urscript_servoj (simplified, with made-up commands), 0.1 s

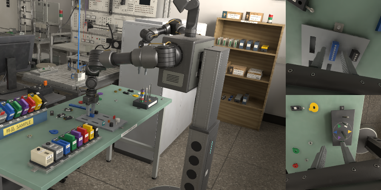R joints 110 42 -119 108 -71 9 50, 504 -321 242, 0 0 -100, -97 -24 0, 39. L joints 80 11 -115 62 -62 3 -33, 592 163 39, 0 0 -100, 4 -100 0, 41. Torso joints 805. Base. Camera -518 1531 761, 45 -84 -31, -86 -50 9
right: servoj([1.9183, 0.7296, -2.0807, 1.8800, -1.2371, 0.1648, 0.8721])
right: rq_move(166)
left: servoj([1.3954, 0.1906, -1.9988, 1.0808, -1.0865, 0.0577, -0.5846])
left: rq_move(161)
set_torso([0.805])
set_base([0.000, 0.000, 0.0000])

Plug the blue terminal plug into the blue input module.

right: servoj([1.9186, 0.7305, -2.0807, 1.8815, -1.2371, 0.1642, 0.8727])
left: servoj([1.3775, 0.1822, -2.0048, 1.0570, -1.0703, 0.0535, -0.5957])
left: rq_move(184)
set_base([0.000, 0.000, 0.0004])
